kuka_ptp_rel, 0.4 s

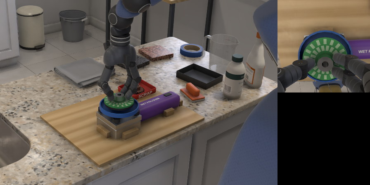R joints 143 12 -130 112 -47 39 -75, 662 21 1063, 0 0 -100, -14 -99 0, 33, tips 0 -29 177, 15 27 178, -15 27 178. Torso joints 568. Base. Camera -369 880 1784, 65 -60 -47, -66 -75 4

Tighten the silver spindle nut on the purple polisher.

PTP_REL {A1 3.39, A2 -2.97, A3 -5.04, A4 0.46, A5 7.06, A6 1.55, A7 -41.36}
GRIP(33.4)
